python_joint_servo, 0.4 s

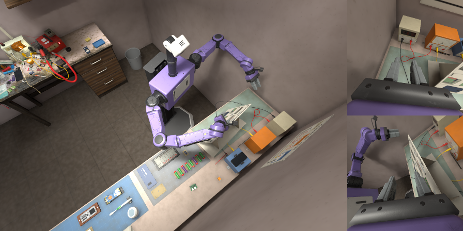R joints 95 42 107 89 107 85 -35, 519 -38 353, -7 81 -59, 83 -27 -48, 50. L joints 84 91 102 116 63 56 5, 565 396 239, 75 -13 -65, -18 -98 0, 30. Torso joints 717. Base. Camera 589 -576 1363, -31 30 -90, 77 63 -5
right.servo_j([1.651, 0.731, 1.863, 1.551, 1.875, 1.481, -0.611])
right.gripper.move(0.050)
left.servo_j([1.474, 1.590, 1.786, 2.017, 1.103, 0.980, 0.079])
left.gripper.move(0.030)
torso.move(0.717)
base.move(0.000, 0.000, 0.000)

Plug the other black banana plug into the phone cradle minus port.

right.servo_j([1.651, 1.032, 1.970, 1.973, 1.899, 1.367, -0.297])
left.servo_j([1.475, 1.588, 1.787, 2.014, 1.103, 0.983, 0.077])
torso.move(0.716)
